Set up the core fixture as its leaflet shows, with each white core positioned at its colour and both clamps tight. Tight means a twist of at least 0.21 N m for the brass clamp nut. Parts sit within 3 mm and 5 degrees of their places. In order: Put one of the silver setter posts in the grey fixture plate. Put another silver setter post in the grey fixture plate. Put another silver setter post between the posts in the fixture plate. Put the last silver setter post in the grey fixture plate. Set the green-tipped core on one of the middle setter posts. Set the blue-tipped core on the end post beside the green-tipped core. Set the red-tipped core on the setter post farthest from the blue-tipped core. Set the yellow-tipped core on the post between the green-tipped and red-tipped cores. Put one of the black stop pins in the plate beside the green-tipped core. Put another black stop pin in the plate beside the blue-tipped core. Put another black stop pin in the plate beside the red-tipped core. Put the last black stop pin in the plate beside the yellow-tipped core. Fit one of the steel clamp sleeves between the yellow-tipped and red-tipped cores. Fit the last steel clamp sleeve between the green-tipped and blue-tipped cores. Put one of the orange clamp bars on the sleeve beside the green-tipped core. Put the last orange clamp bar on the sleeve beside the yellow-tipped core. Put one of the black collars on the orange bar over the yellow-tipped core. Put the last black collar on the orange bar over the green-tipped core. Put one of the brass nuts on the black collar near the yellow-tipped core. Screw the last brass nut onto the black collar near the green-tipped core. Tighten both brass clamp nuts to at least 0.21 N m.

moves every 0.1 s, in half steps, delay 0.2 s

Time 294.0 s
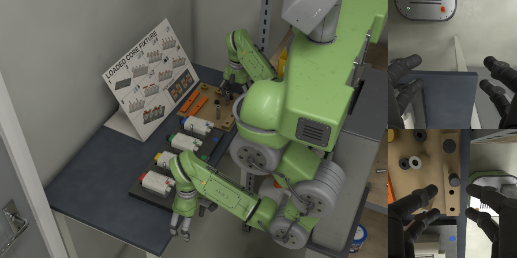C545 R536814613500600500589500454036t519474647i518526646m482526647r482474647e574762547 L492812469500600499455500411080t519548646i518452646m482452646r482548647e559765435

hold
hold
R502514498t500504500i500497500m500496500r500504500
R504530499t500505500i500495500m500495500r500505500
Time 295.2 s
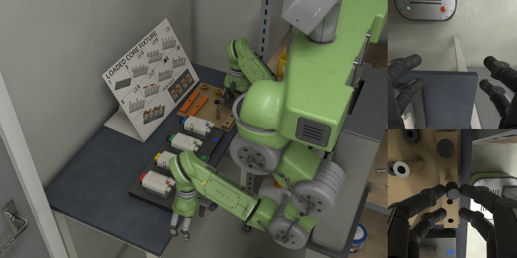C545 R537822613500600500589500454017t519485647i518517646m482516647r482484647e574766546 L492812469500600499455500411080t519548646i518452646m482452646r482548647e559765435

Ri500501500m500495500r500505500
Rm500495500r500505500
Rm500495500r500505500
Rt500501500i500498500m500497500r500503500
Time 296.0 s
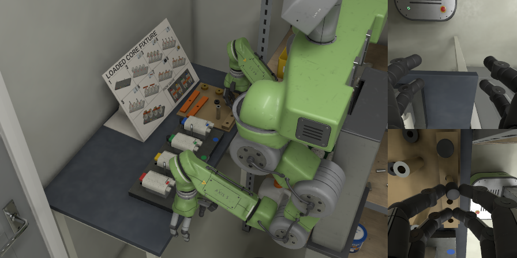C545 R537822613500600500589500454014t519486647i518515646m482506646r482494646e574766546 L492812469500600499455500411080t519548646i518452646m482452646r482548647e559765435

R502490500t500514494i500480491m500482490r500518490
R502480500t500515494i500479491
R500474498m500481490r500519490
R500470498t500515493i500478490
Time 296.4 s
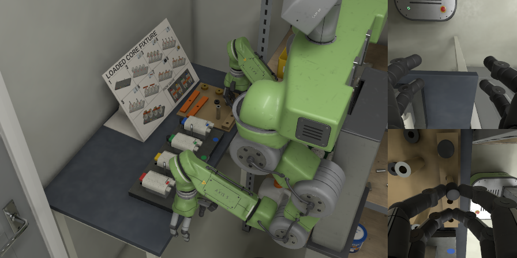C545 R537821613500600500589500454012t519487646i518514646m482505646r482495646e574766546 L492812469500600499455500411080t519548646i518452646m482452646r482548647e559765435

R500458498m500480489r500520489
R495446495500502498500t500516493
R474436489500510498500i500477490
R447436478500518500500
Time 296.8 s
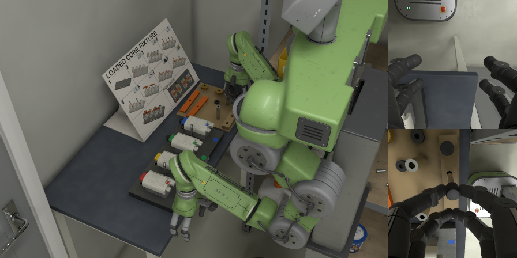C545 R537814613500600500589500454012t519487646i518514646m482505646r482495646e574763546 L492812469500600499455500411080t519548646i518452646m482452646r482548647e559765435

R415452468500530500500
R392470459498538500500
R383480453498542500500
R385484450500544502500
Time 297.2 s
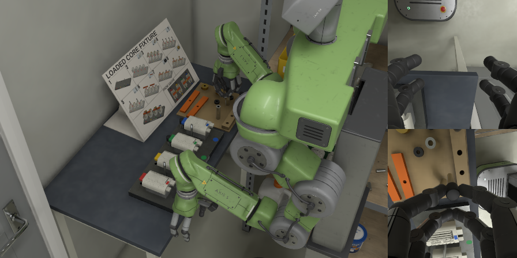C545 R524802608500600501580500440012t519487646i518514646m482505646r482495646e571759548 L492812469500600499455500411080t519548646i518452646m482452646r482548647e559765435

R390488438500544502500
R398490426500544502500e451498499
R410494414500546502500e460498486
R419496401500546502500e465500481
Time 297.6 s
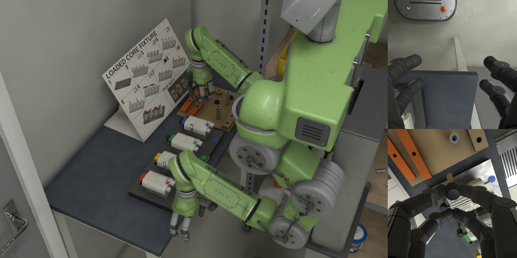C545 R502800598501600500561500421012t519487646i518514646m482505646r482495646e559759552 L492812469500600499455500411080t519548646i518452646m482452646r482548647e559765435

R424498398500546502500e464498477
R424498398500546502500
R424500398500546502500
R424500398500546502500
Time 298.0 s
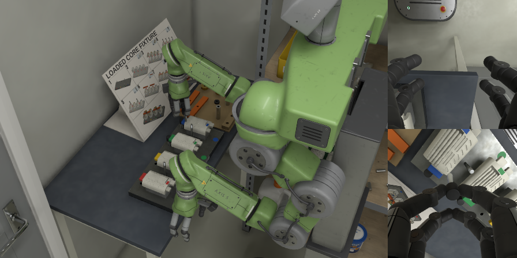C545 R484799579501600501531500405012t519487646i518514646m482505646r482495646e551758548 L492812469500600499455500411080t519548646i518452646m482452646r482548647e559765435

R424500398498546502500
R424500398498546502500
R423498400500546502500
R425500400500544502500
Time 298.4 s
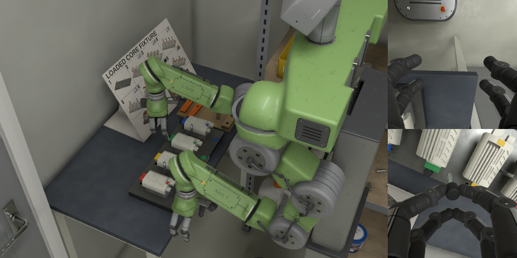C545 R466799555501600500494501400011t519487647i518514646m482505646r482495646e539759543 L492812469500600499455500411080t519548646i518452646m482452646r482548647e559765435

R432510408499542504500
R440524419499536504500
R459552446499526504500
R479572472499514504500
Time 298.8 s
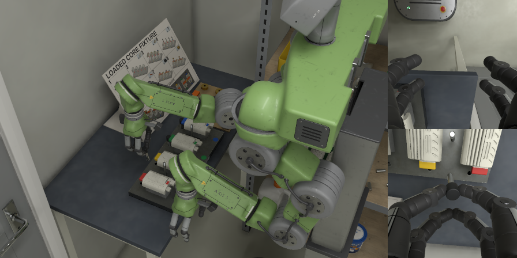C545 R450801534501600501463501407011t519487647i518514646m482505646r482495646e526757535 L492812469500600499455500411080t519548646i518452646m482452646r482548647e559765435

R494572491498506502500
R500552500
R504528503
R504510503499500504500
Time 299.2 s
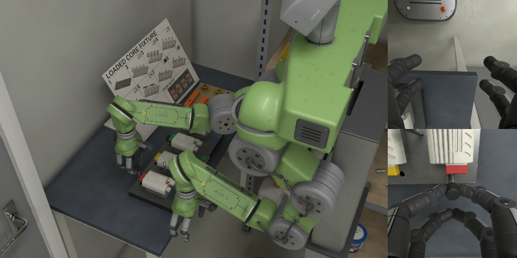C545 R445814528502600501455501411011t519487647i518514646m482505646r482495646e521759532 L492812469500600499455500411080t519548646i518452646m482452646r482548647e559765435

hold
hold
hold
hold
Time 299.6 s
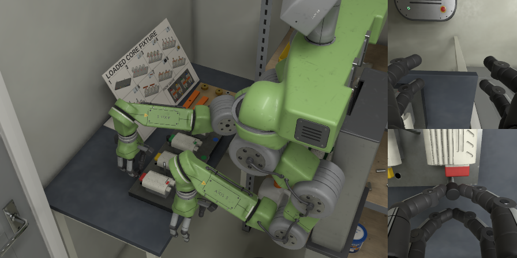C545 R445817528500600500454500411011t519487647i518514646m482505646r482495646e522761532 L492812469500600499455500411080t519548646i518452646m482452646r482548647e559765435

R504498503
R503498505
hold
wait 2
R504500501
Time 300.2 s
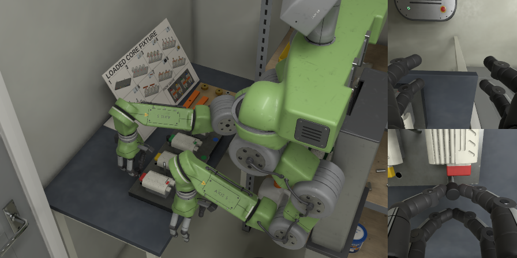C545 R445817529500600500455500411011t519487647i518514646m482505646r482495646e522761532 L492812469500600499455500411080t519548646i518452646m482452646r482548647e559765435

R506502499
R509504498
R509502496
R509504498
R506508499
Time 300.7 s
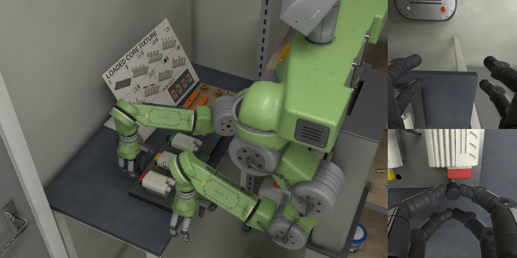C545 R446817529500600500455500411011t519487647i518514646m482505646r482495646e523762532 L492812469500600499455500411080t519548646i518452646m482452646r482548647e559765435

R504510501
R502510500
R504514501
R502498500
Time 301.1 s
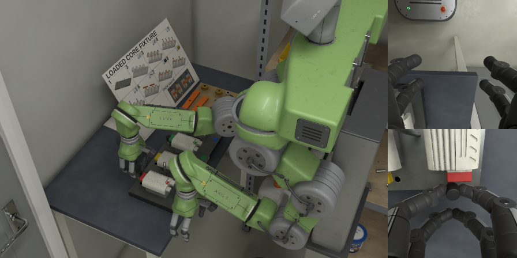C545 R447819528500600500455500411011t519487646i518514646m482505646r482495646e524762532 L492812469500600500455500411080t519548646i518452646m482452646r482548647e559765435

R504498501
hold
hold
hold
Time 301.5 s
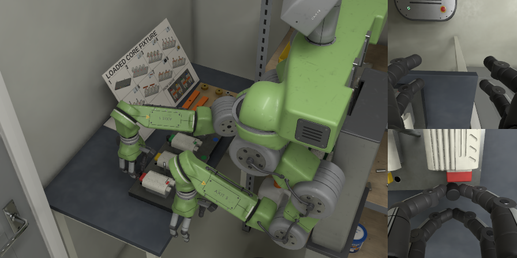C545 R447819528500600500455500411011t519487646i518514646m482505646r482495646e523762532 L492812469500600499455500411080t519548646i518452646m482452646r482548647e559765435

hold
hold
R504498501
R504496501
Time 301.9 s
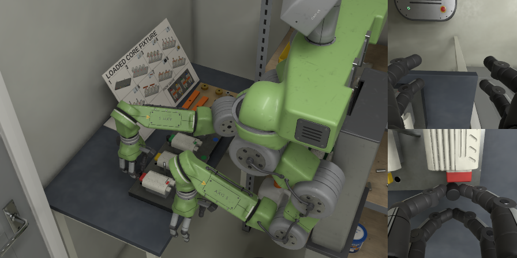C545 R447819528500600500455500411011t519487646i518514646m482505646r482495646e524762532 L492812469500600500455500411080t519548646i518452646m482452646r482548647e559765435

R504496501
R504496499
R504500499
R504506501
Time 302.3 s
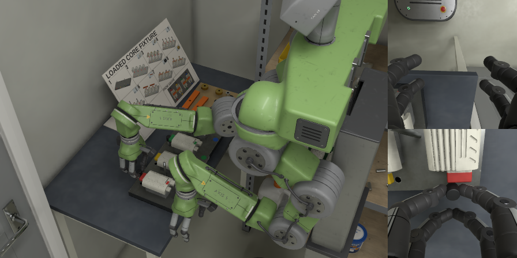C545 R447818528500600500455500411011t519487646i518514646m482505646r482495646e524762532 L492812469501600499455500411080t519548646i518452646m482452646r482548647e559765435

R504510501
R504512501
R502498500
R504498501
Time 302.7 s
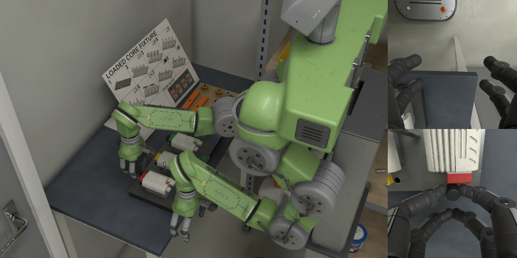C545 R447819528500600500455500411011t519487646i518514646m482505646r482495646e524763532 L492812469500600500455500411080t519548646i518452646m482452646r482548647e559765435

hold
hold
hold
hold
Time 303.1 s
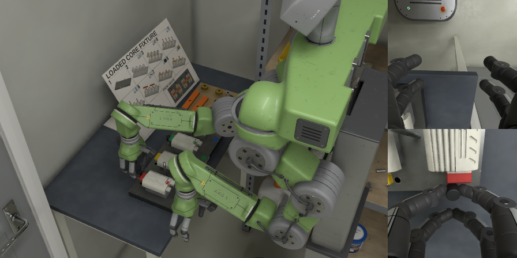C545 R447819528500600500455500411011t519487646i518514646m482505646r482495646e524763532 L492812469501600499455500411080t519548646i518452646m482452646r482548647e559765435

hold
hold
R502502502
R504504501
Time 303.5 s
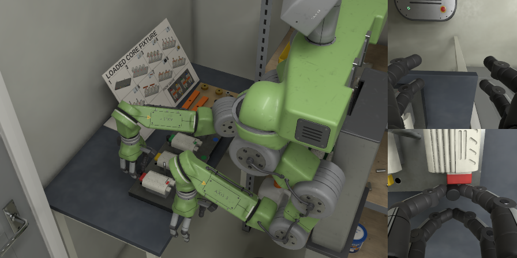C545 R447819528500600500455500411011t519487646i518514646m482505646r482495646e524763532 L492812469500600499455500411080t519548646i518452646m482452646r482548647e559765435

R504504501
hold
R504502501
R504500501
hold
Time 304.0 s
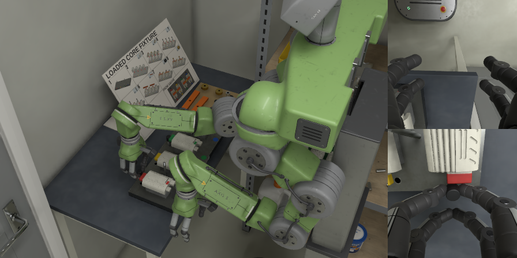C545 R447819528500600500455500411011t519487646i518514646m482505646r482495646e524763532 L492812469500600499455500411080t519548646i518452646m482452646r482548647e559765435

hold
R502498498
hold
R500496500
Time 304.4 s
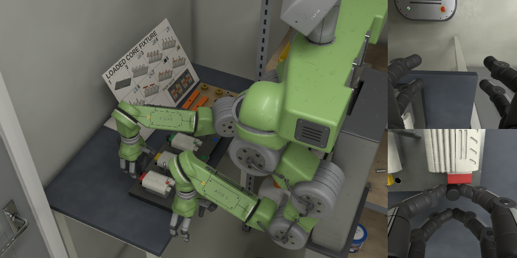C545 R447819528500600500455500411011t519487646i518514646m482505646r482495646e524763532 L492812469500600499455500411080t519548646i518452646m482452646r482548647e559765435

R500496502
R499498504
R502502502
R502502500
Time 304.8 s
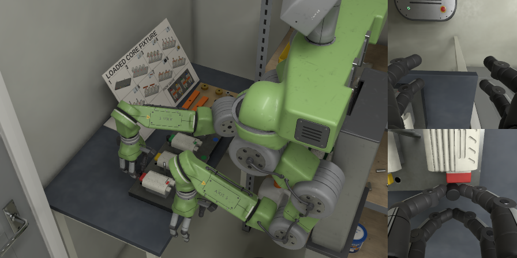C545 R447818528500600500455500411011t519487646i518514646m482505646r482495646e524762532 L492812469500600499455500411080t519548646i518452646m482452646r482548647e559765435

R502504500
hold
R504504499
hold
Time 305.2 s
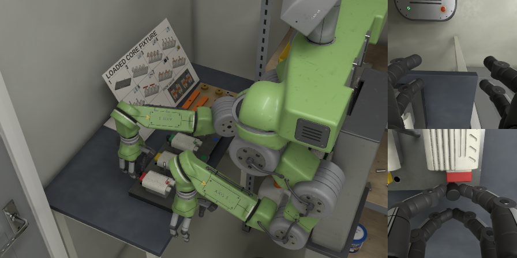C545 R447819528500600500455500411011t519487646i518514646m482505646r482495646e524762532 L492812469500600499455500411080t519548646i518452646m482452646r482548647e559765435

R504506501
R504504501
hold
hold
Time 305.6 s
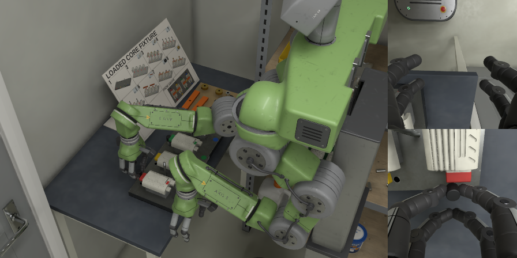C545 R447819528500600500455500411011t519487646i518514646m482505646r482495646e524762532 L492812469500600499455500411080t519548646i518452646m482452646r482548647e559765435

R504502501
R507500503
hold
hold
R504498501
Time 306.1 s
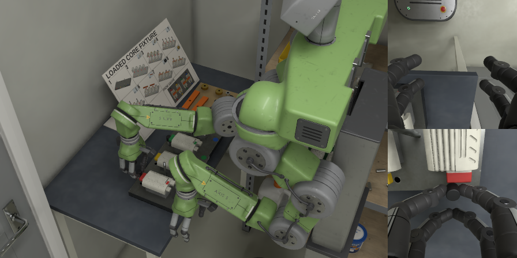C545 R447819528500600500455500411011t519487646i518514646m482505646r482495646e524762532 L492812469500600499455500411080t519548646i518452646m482452646r482548647e559765435

R506500501
R504502503
hold
R502504500
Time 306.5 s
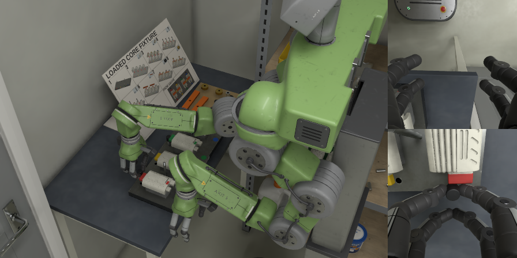C545 R448819528500600500455500411011t519487646i518514646m482505646r482495646e524763532 L492812469500600499455500411080t519548646i518452646m482452646r482548647e559765435

hold
R504500499
R506500499
R506500499
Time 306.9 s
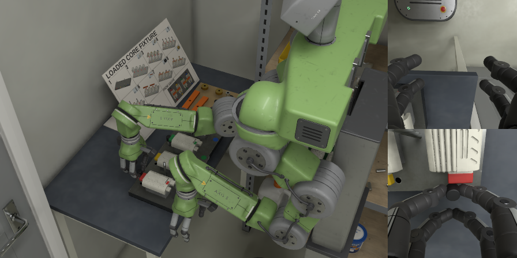C545 R447819528500600500455500411011t519487646i518514646m482505646r482495646e524763532 L492812469500600499455500411080t519548646i518452646m482452646r482548647e559765435

R503498496
hold
R500500498
R502502500
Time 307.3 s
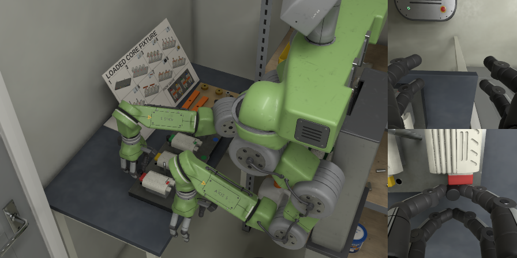C545 R448818528500600500455500411011t519487646i518514646m482505646r482495646e525763532 L492812469500600499455500411080t519548646i518452646m482452646r482548647e559765435

R502502500
hold
R504504501
R502502500
R502500498
